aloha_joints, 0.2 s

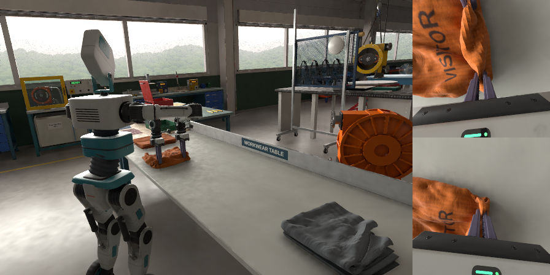R joints 84 49 -103 100 -97 73 -96, 459 -249 841, 0 0 -100, -54 -84 0, 7. L joints 88 -17 -110 83 90 -71 68, 308 -153 841, 0 0 -100, -54 -84 0, 11. Torso joints 391. Base. Camera -1030 -1156 1417, 87 42 -25, 42 -90 -5
[1.531, -0.305, -1.914, 1.442, 1.574, -1.235, 1.187, 0.09, 1.466, 0.857, -1.801, 1.737, -1.694, 1.278, -1.668, 0.05, 0.391, 0.000, 0.000, 0.000]

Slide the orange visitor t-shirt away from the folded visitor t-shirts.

[1.531, -0.306, -1.914, 1.440, 1.576, -1.234, 1.185, 0.19, 1.466, 0.857, -1.801, 1.737, -1.694, 1.278, -1.668, 0.18, 0.391, 0.000, 0.000, 0.000]
